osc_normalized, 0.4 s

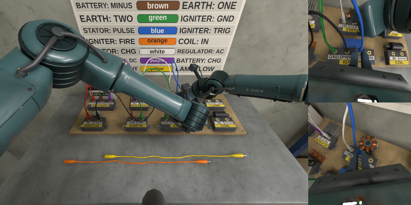R 631 -110 67, 54 46 -71, 65 -76 0, 10. L 510 -121 67, 70 -12 -70, -16 -99 0, 10. Base. Head 0 40. Camera 114 0 469, 76 0 -64, 0 -100 0

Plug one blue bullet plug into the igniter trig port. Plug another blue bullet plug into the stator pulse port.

[-0.001, 0.005, -0.004, 0.000, 0.000, 0.000, 1.00, -0.001, 0.001, -0.003, 0.000, 0.000, 0.000, 1.00, 0.000, 0.000, 0.000, 0.000, 0.000]
